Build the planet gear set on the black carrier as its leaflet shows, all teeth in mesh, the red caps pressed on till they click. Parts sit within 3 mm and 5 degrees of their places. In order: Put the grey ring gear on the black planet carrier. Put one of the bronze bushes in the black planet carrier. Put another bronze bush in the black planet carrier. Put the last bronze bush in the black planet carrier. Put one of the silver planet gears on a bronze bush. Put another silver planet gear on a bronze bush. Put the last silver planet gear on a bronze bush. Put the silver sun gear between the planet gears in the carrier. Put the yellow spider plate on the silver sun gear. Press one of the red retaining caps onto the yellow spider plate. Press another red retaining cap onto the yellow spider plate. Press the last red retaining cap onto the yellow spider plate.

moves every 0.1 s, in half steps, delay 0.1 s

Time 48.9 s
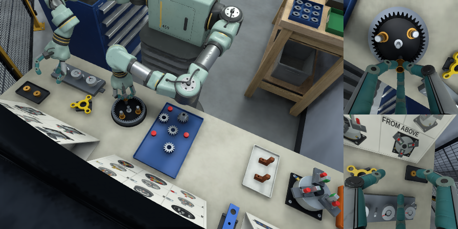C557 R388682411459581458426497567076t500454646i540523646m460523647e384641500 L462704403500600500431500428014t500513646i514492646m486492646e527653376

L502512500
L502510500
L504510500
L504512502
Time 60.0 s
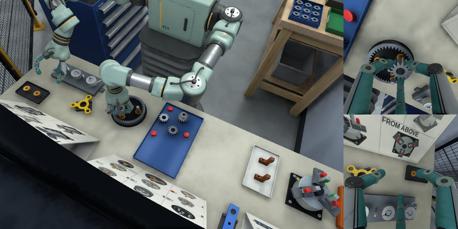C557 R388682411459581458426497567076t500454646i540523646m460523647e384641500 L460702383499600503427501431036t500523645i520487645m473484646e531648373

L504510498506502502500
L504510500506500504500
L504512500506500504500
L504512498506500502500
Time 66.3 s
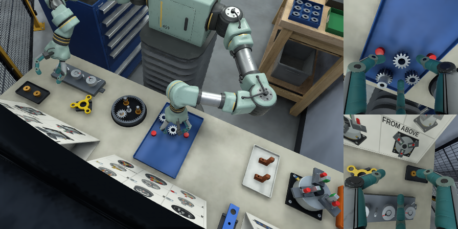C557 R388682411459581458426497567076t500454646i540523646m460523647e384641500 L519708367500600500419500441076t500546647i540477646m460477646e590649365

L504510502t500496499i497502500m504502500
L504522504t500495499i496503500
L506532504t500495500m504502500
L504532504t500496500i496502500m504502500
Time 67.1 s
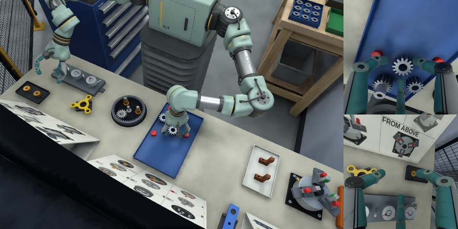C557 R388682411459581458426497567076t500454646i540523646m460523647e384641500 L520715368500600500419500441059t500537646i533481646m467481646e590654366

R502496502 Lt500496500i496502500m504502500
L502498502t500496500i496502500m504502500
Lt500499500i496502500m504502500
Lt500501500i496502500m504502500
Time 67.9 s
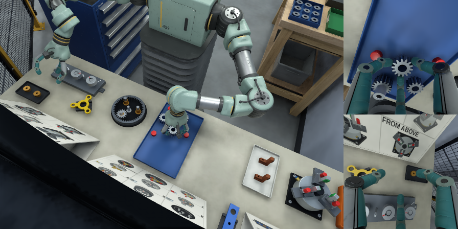C557 R388682411459581458426497567076t500454646i540523646m460523647e384641500 L520715368500600500419500441044t500535646i524486646m476486646e590654366

Li496503500m504502500
Li501500500m504502500
Lt500495499i495503498m505503498
Lt500487497i485508493m514508493
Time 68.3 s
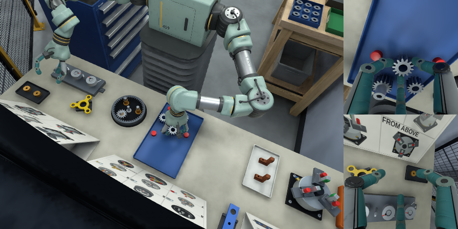C557 R388682411459581458426497567076t500454646i540523646m460523647e384641500 L520715368500600500419500441041t500534646i522487646m478488647e590654366

Lt500480493i476514487m523513487
Lt500480493i475514486m524514486
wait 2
L502488502m524512487
L502476502
L502462502
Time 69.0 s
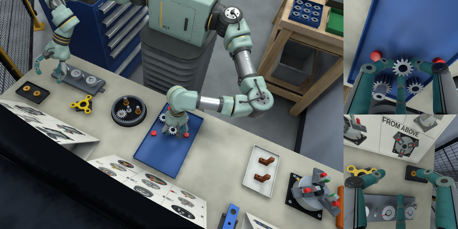C557 R388682411459581458426497567076t500454646i540523646m460523647e384641500 L520715368500600500419500441037t500532646i520489646m479489646e590654366

L502450502
L498436504500502500500
L490428507500506500500
L467432520500508500500
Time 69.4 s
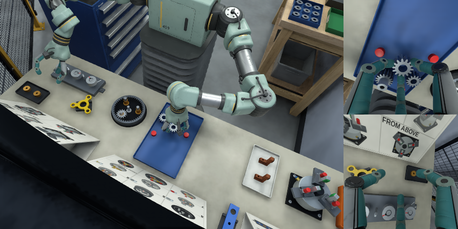C557 R388682411459581458426497567076t500454646i540523646m460523647e384641500 L520706368500600500419500442036t500532646i520489646m479489646e590648365

L442446534500510500500
L417466548500512500500
L404482557500512500500i476512487
L398492560500512500500
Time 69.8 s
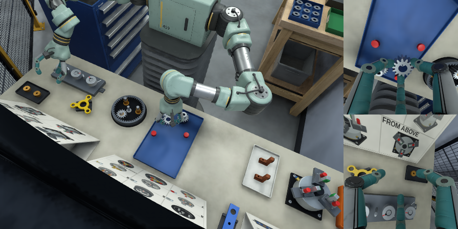C557 R388682411459581458426497567076t500454646i540523646m460523647e384641500 L509698374500600500415500447036t500532646i520489646m480489646e576644363

L402496559500512500500
L410496555500510500500
L419496548500510500500
L429498543500508502500
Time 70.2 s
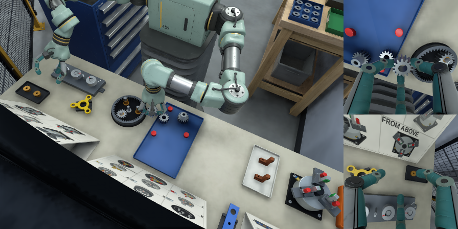C557 R388682411459581458426497567076t500454646i540523646m460523647e384641500 L493698384501600500412501453036t500532646i520488646m479489646e558644364

L440500536500508502500
L452502532e441512514
L462504525
L473506518
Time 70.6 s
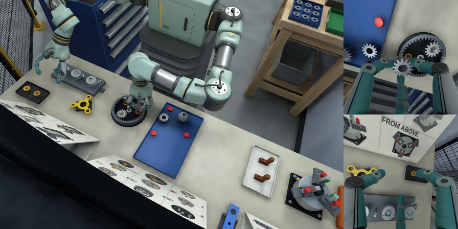C557 R388682411459581458426497567076t500454646i540523646m460523647e384641500 L482698390500600500410500456036t500532646i520488646m479489646e547645366

L485508511
L494506506
hold
Lt500482493i476511487m523511487
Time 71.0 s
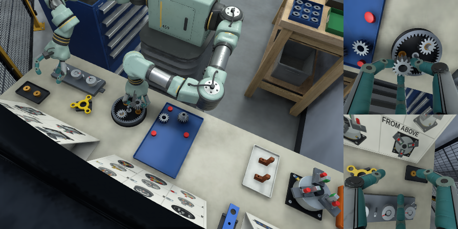C557 R388682411459581458426497567076t500454646i540523646m460523647e384641500 L479700392500600500410500456036t500532646i520488646m479489646e545646367

hold
hold
L502500500
L502504500502500500500
L504508500504500500500
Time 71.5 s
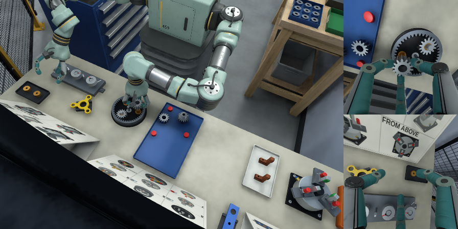C557 R388682411459581458426497567076t500454646i540523646m460523647e384641500 L479701392500600500410500456036t500531646i520488646m479488646e545647367

L504510500
L504510500504502500500
L502510498506502502500
L502510498508500501500
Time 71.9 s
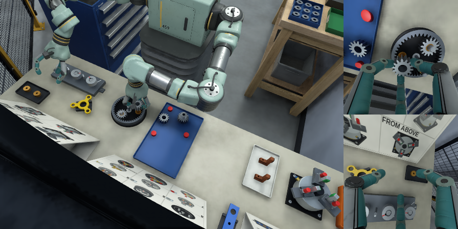C557 R388682411459581458426497567076t500454646i540523646m460523647e384641500 L479703392500600503410502457036t500531646i520488646m479488646e546649367

L502510496508500501500
L504512498508500499500
L504510498
L502508500
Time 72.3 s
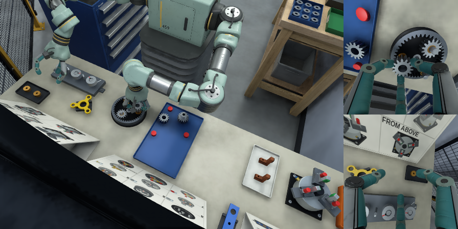C557 R388682411459581458426497567076t500454646i540523646m460523647e384641500 L479706391501600508410504457036t500531646i520488646m479488646e547651367

L502504502
L502502506
Li476511487m524510488
L503498508496500500500
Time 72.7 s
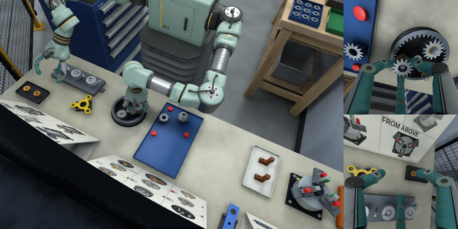C557 R388682411459581458426497567076t500454646i540523646m460523647e384641500 L479707391501600508410504457036t500531646i520488646m479488646e547652368

L502500506494500500500
L502500506490500501500
L502502504488500501500
L502502504488500501500
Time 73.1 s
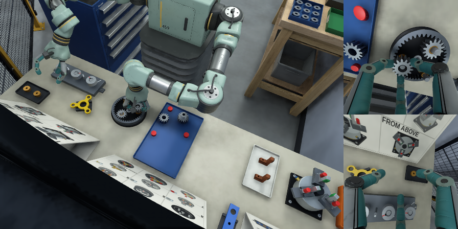C557 R388682411459581458426497567076t500454646i540523646m460523647e384641500 L479707392500600503410502457036t500531645i520488646m479488646e546652368

L504504502
L504506502
L504510502
L502510502
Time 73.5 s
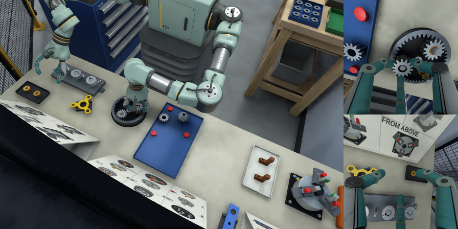C557 R388682411459581458426497567076t500454646i540523646m460523647e384641500 L479709392500600500410500457036t500531645i520488646m479488646e545652368

L502512502
L502510502
L504510502
hold
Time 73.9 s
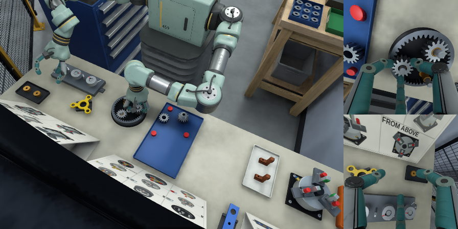C557 R388682411459581458426497567076t500454646i540523646m460523647e384641500 L479711392500600500410500457036t500531645i520488646m479488646e545654368

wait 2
Lt500486495i480508490m520508490
L502498502t500494498i492503497m508503497
Lt500501500i501500500m499500500
Lt500502500i501499500m498499500
Lt500503500i502499500m498499500
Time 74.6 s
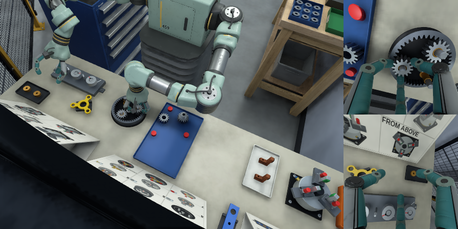C557 R388682411459581458426497567076t500454646i540523646m460523647e384641500 L479712392500600500410500457041t500534646i522487646m477487646e545654368

Lt500503500i503498500m497498500
Lt500512500i515492500m486492500
Lt500516500i522488500m484490500
Lt500511500i523487499m486492500
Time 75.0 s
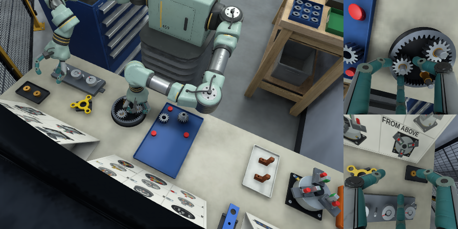C557 R388682411459581458426497567076t500454646i540523646m460523647e384641500 L479712392500600500410500457064t500544646i533481646m468482646e545654368

Lt500502501i512493500
Li501499500m494497500
Li496502501m494497501
L502496502i496503501m495498501
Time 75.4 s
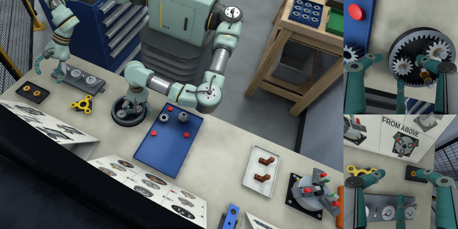C557 R388682411459581458426497567076t500454646i540523646m460523647e384641500 L479712392500600500410500457079t500546647i543475646m460477646e545654368

L502482500
L504466500m497498500
L518440497m501500500
L538424493500498500500m502501500
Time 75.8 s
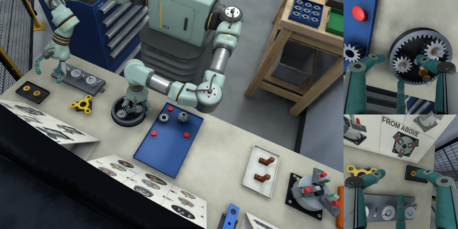C557 R388682411459581458426497567076t500454646i540523646m460523647e384641500 L480707392500600500410500457079t500546647i541477647m457475647e546651368

L569434483500496500500
L597458477500494500500m502501500e593480479
L610482472e605498484
L608494472500496500500
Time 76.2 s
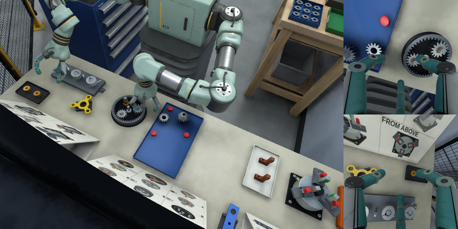C557 R388682411459581458426497567076t500454646i540523646m460523647e384641500 L493699388500600500411500454077t500546647i541477647m459477647e559646364

L594506475
L577522482500496498500
L553534488
L534540494
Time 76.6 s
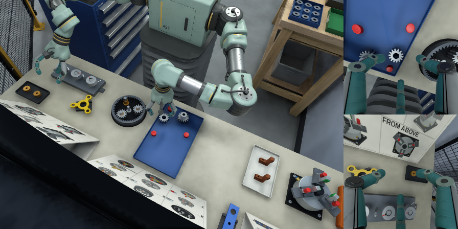C557 R388682411459581458426497567076t500454646i540523646m460523647e384641500 L507702384500600500412500453077t500546647i541477647m460477647e574647363

L518534497500498500500
L510528499
hold
L504506502
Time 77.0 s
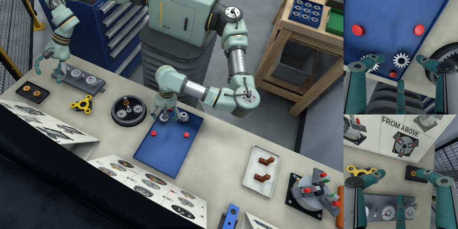C557 R388682411459581458426497567076t500454646i540523646m460523647e384641500 L509707383500600500412500452077t500546647i541477647m460477647e576651364

L502500502
hold
hold
L504510502t500495500i495502500m504502500
L504522504
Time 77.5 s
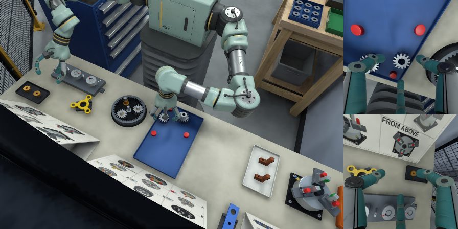C557 R388682411459581458426497567076t500454646i540523646m460523647e384641500 L509708383500600500412500452076t500545647i540477647m460477647e576651364

L506532504t500495500i495502500m505503500
L504534504t500494500i495503500m505503500
L504528502t500494500i495503500m505503500
L504520502t500494500i495503500m505503500
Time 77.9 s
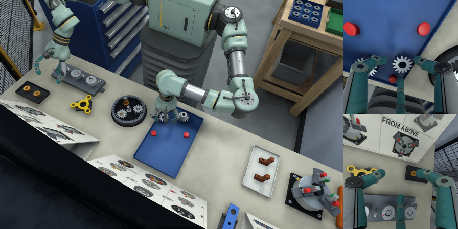C557 R388682411459581458426497567076t500454646i540523646m460523647e384641500 L509714383500600500412500452062t500538647i534480647m466480647e577655364

L502510502t500494500i495503500m505503500
Lt500494500i495503500m505503500
Lt500499500i495503500m505503500
Li495503500m505503500
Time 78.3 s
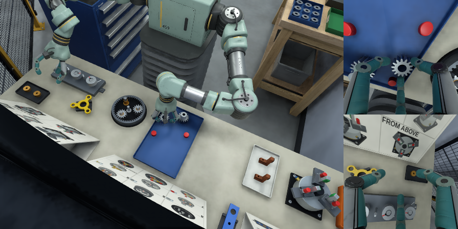C557 R388682411459581458426497567076t500454646i540523646m460523647e384641500 L509715383500600500412500452049t500532647i528483647m471483647e577656365

Li495503500m505503500
Li495503500m505503500
Li495503500m505503500
Li499501500m505503500
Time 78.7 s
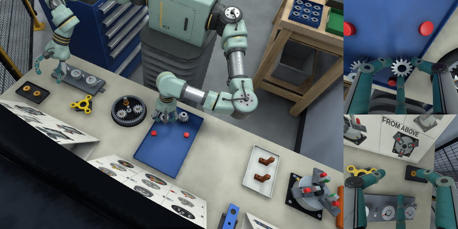C557 R388682411459581458426497567076t500454646i540523646m460523647e384641500 L509715383500600500412500452043t500534647i523486647m477486647e577656365

Lt500495499i495503498m505503498
Lt500486496i486509493m514508493
Lt500478492i477514487m522513487
Lt500477491i475515485m524515485
Lt500479491
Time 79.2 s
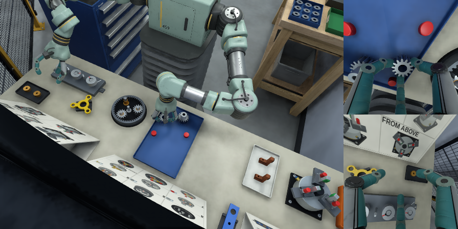C557 R388682411459581458426497567076t500454646i540523646m460523647e384641500 L509715383500600500412500452037t500531647i521488646m480488646e577656365

Li476514486
hold
Li476514487
hold
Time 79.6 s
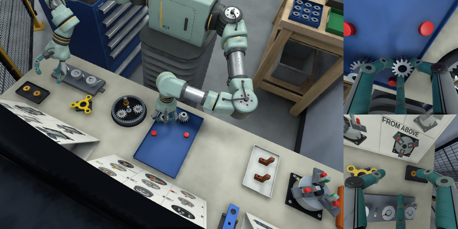C557 R388682411459581458426497567076t500454646i540523646m460523647e384641500 L509715383500600500412500452036t500531646i521488646m480488646e577656365

hold
L502486502
L502476502
L502460500
L502450502
L496434502
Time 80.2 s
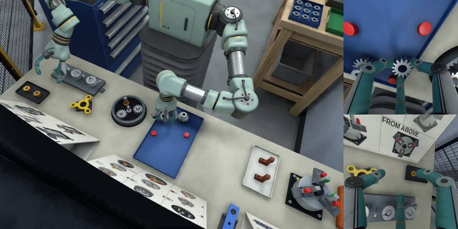C557 R388682411459581458426497567076t500454646i540523646m460523647e384641500 L509711383500600500412500452036t500531646i521488646m480488646e577653364

L489428509500502500500
L461434519
L434450531
L407470541500502500500
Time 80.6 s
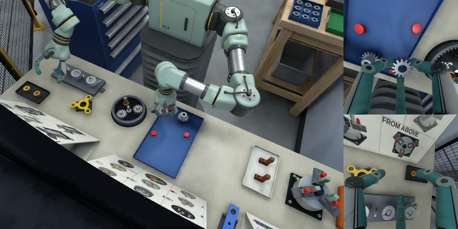C557 R388682411459581458426497567076t500454646i540523646m460523647e384641500 L506701385500600500412500453036t500531646i521488646m480488646e570646363

L391484544e376502511
L387492548
L391496548
L401496545500502502500
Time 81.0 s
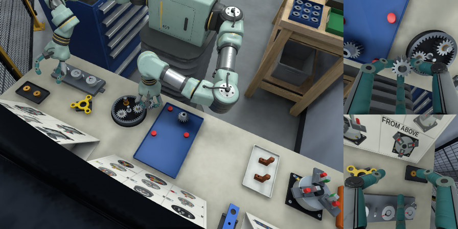C557 R387682411459581458426497567076t500454646i540523646m460523647e384641500 L487698393500600500412500453036t500531646i521488646m480488646e549646366

L411496541
L422496534
L432498529
L446502524
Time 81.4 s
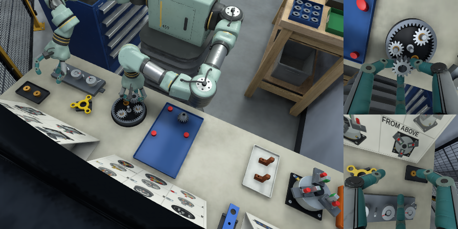C557 R388682411459581458426497567076t500454646i540523646m460523647e384641500 L472698400500600500411500454036t500531646i521488646m480488646e534645371

L455504521
L471508514
L483508509
L494506504
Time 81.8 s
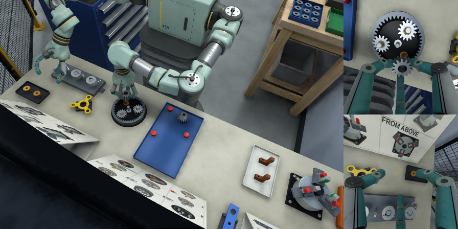C557 R388682411459581458426497567076t500454646i540523646m460523647e384641500 L464700403500600500411500454036t500531646i521488646m480488646e528646375

hold
hold
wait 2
L502502502
L502506500502500500500
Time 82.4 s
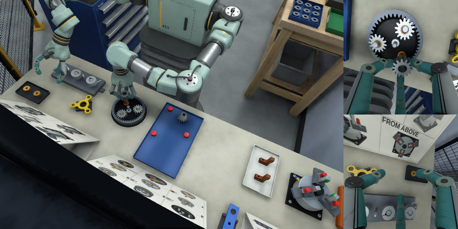C557 R388682411459581458426497567076t500454646i540523646m460523647e384641500 L463701404500600500411500454036t500531646i521488646m480488646e528647375

L502510500504500500500
L504510498
L504510498506500500500
L504510498506500500500
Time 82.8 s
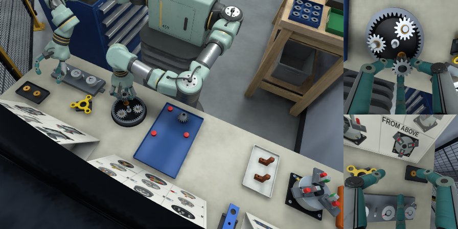C557 R388682411459581458426497567076t500454646i540523646m460523647e384641500 L463703403500600502411501454036t500531646i521488646m480488646e528649375

L502510498508500501500
L502510498508500501500
L504510498
L504510500504500500500
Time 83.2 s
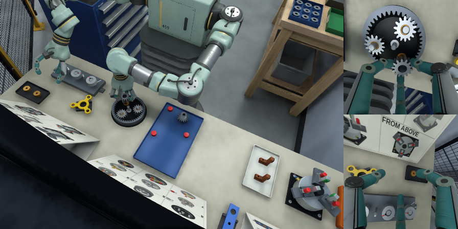C557 R388682411459581458426497567076t500454646i540523646m460523647e384641500 L463705403500600507411503454036t500531646i521488646m480488646e529651375

L504508502
L502504504
L502500504
L502498506498500500500
